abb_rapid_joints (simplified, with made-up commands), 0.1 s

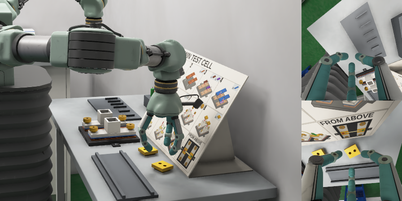R joints 106 62 -113 105 -114 95 -40, 463 -371 68, 0 0 -100, -61 -79 0, 55, tips 0 -35 146, 31 17 147, -31 18 147. L joints 128 44 -125 122 -95 85 42, 407 221 156, 0 0 -100, 100 0 0, 21, tips 0 19 147, 16 -9 147, -16 -9 147. Torso joints 339. Base. Camera 10 -1537 535, 32 91 -27, 95 -32 4
T_ROB_R: MoveAbsJ [105.9,62.2,-113.2,104.7,-113.6,94.6,-40.1], v10, fine, tool0;
T_ROB_R: g_MoveTo 54.7;
T_ROB_R: Set_thumb [0.0,-35.3,146.4];
T_ROB_R: Set_index [30.6,17.4,146.7];
T_ROB_R: Set_middle [-30.9,17.8,146.8];
T_ROB_L: MoveAbsJ [128.2,44.2,-124.8,122.1,-94.7,85.2,41.8], v10, fine, tool0;
T_ROB_L: g_MoveTo 21.3;
T_ROB_L: Set_thumb [0.0,18.6,146.7];
T_ROB_L: Set_index [16.3,-9.0,146.6];
T_ROB_L: Set_middle [-16.3,-9.3,146.6];
Set_torso [338.6];
Set_base [0.0,0.0,0.0];

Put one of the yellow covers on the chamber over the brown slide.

T_ROB_R: MoveAbsJ [102.7,61.7,-113.3,104.1,-114.3,91.9,-38.8], v150, fine, tool0;
T_ROB_R: g_MoveTo 55.3;
T_ROB_R: Set_thumb [0.0,-35.3,146.9];
T_ROB_R: Set_index [30.3,17.3,147.0];
T_ROB_R: Set_middle [-30.8,17.6,147.3];
T_ROB_L: MoveAbsJ [128.2,44.1,-124.8,122.1,-94.7,85.2,41.8], v10, fine, tool0;
T_ROB_L: g_MoveTo 21.8;
T_ROB_L: Set_thumb [0.0,18.7,147.1];
T_ROB_L: Set_index [16.6,-9.2,146.7];
T_ROB_L: Set_middle [-16.9,-9.8,146.5];
